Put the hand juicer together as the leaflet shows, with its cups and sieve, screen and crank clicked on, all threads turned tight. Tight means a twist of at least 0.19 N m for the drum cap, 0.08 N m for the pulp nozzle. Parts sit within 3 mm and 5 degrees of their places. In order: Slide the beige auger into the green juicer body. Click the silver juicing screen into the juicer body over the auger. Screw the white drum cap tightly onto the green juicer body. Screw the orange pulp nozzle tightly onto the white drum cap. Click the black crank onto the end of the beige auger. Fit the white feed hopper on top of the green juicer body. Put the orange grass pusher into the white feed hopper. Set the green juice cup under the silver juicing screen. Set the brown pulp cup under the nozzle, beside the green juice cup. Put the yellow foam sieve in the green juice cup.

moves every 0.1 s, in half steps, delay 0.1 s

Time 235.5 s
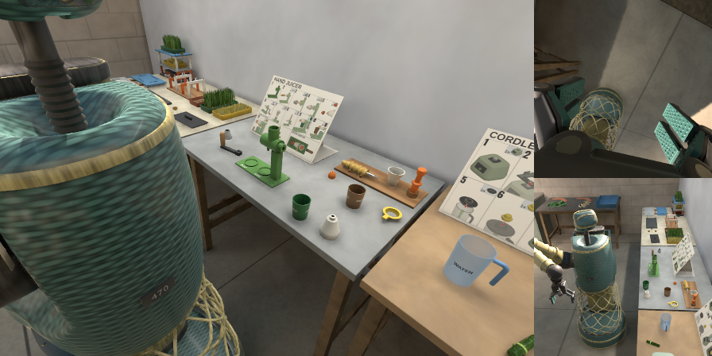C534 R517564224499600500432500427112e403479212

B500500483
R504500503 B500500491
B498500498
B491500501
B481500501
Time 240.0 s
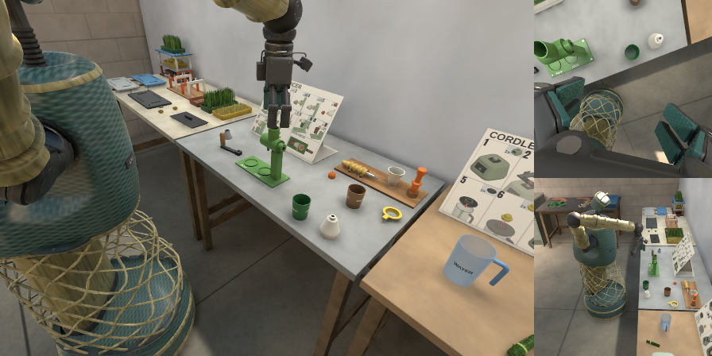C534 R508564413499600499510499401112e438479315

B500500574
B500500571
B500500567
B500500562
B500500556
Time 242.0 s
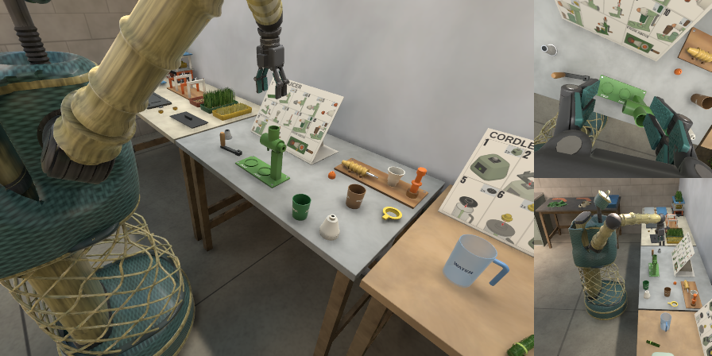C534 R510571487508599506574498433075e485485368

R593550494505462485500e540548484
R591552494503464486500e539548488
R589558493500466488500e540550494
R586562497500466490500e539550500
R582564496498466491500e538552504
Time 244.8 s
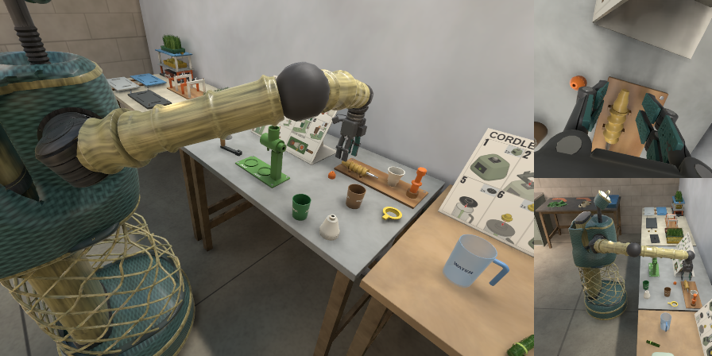C534 R586628482499600500575500566056e519540386

R500506500
R498518502
R499532504500498498500
R499540504
R500540502e506522501
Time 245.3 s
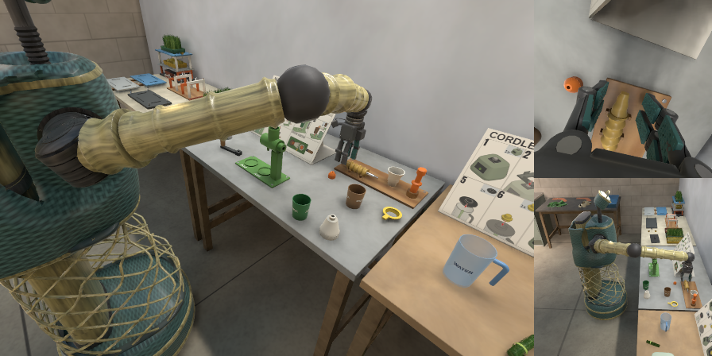C534 R586634482500600500574500567056e520543387

R498534500e506522499
R500522500
hold
R498500502
R498498502500500500460
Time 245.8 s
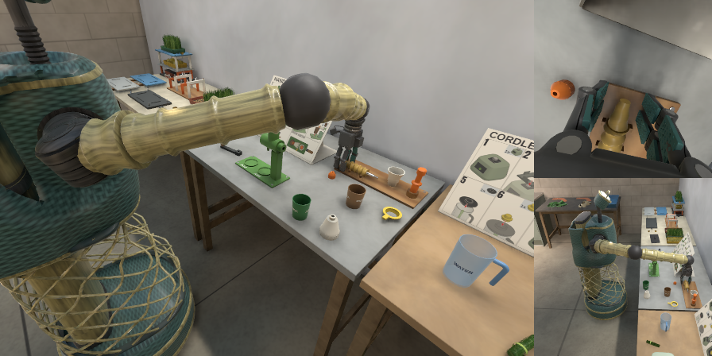C534 R586639482500600500574500567056e521546387

R500498500500500500460
R500500500500500500460
R498500500500500500460
hold
hold
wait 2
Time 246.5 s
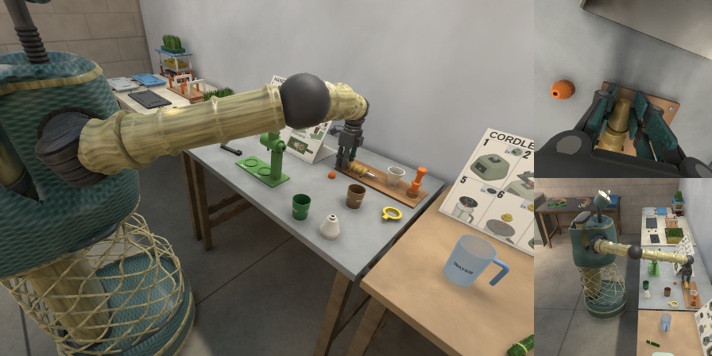C534 R586639482500600500574500567028e521546387

R496474499
R490448498
R473428491504500499500
R454420485509500496500e485456434
R438418481513500496500e480456416
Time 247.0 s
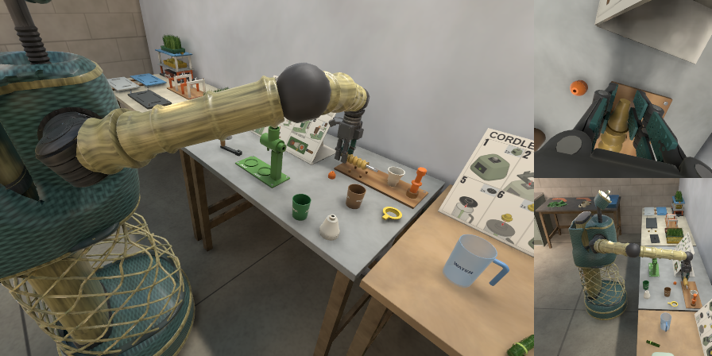C534 R582628480501600503574498567028e519540383

R427422485513500498500e478460418
R414430499511500498500
R406438512507500497500
R403444523504500499500
R404450532504500501500e484468489
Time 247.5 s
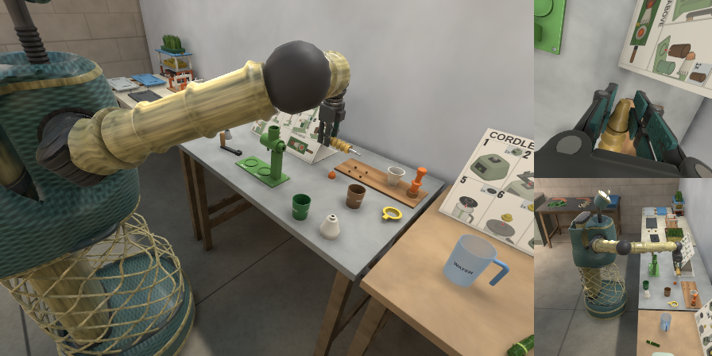C534 R560610480505599513574488566028e514528364

R405456538
R404460540
R401460545
R401460547502500500500e487466526
R402464550e488470530
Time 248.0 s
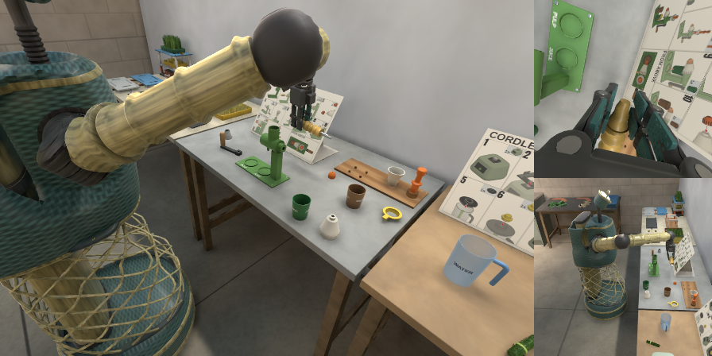C534 R534599490505599514574487566028e509518366

R405468548500498502500e486466538
R400472549e483462544
R399476547e482464547
R398482543498500502500e480464549
R396490538496500501500e481466553
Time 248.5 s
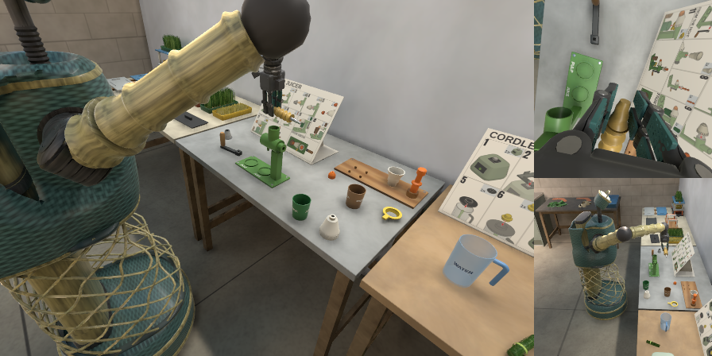C534 R507591502504599514574488566028e504508376

R396506532493500503500e483472556
R398524522491500502500e483476556
R409550504489500504500e490488551
R427568487487500504500e500500543
R448572473489500504500
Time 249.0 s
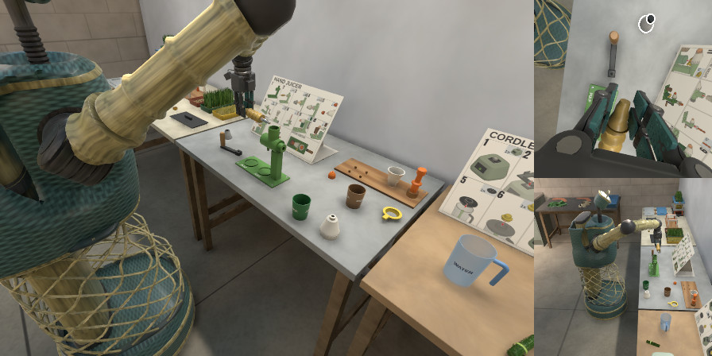C534 R479600506502600505575495566028e500501393

R471562463489500504500
R501536455
R528512453
R538498455e511514447
R534498462
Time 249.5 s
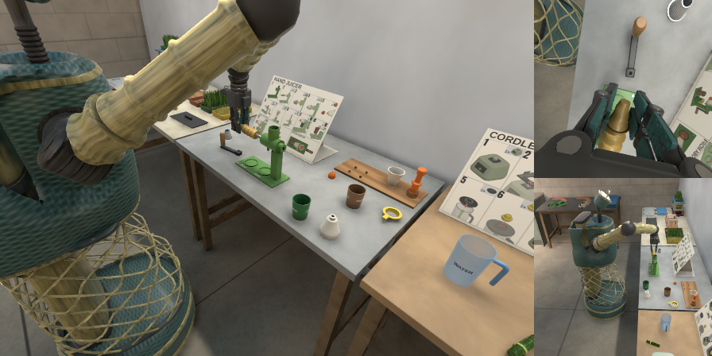C534 R479609496500600501575500566028e501503390

R518500479498500500500
R506498493
R500498500
R500498500
hold
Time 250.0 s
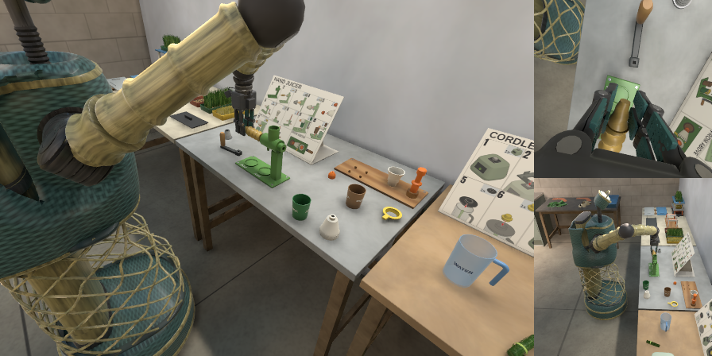C534 R483609492500600500575500566028e503505383

R503500496
R507500495
R507500493
R507500493498498500500
R507498493
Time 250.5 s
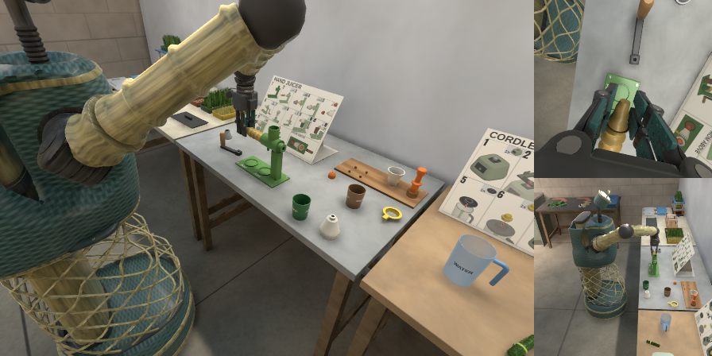C534 R484609491500600500575500567028e503505382

R507498493
R506498491500500498500
R506500491
R506498491
R508498491
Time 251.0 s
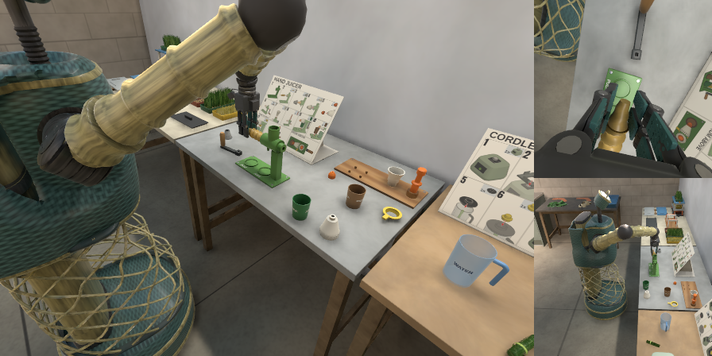C534 R486609489500600500574500567028e503505379

R508498491
R507498493
R506498493e504508489
R506500491
R508500491
